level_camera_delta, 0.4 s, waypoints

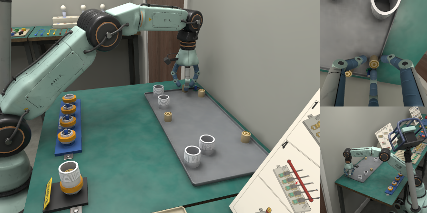R 102 411 978, -1 100 1, 0 -1 100, 39, tips 0 -27 146, 24 14 146, -24 13 146. Base. Camera 444, 0 46 89, 100 0 0

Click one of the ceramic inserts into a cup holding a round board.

R500501500500500500492t500504500i496498500m504498500 B500500500
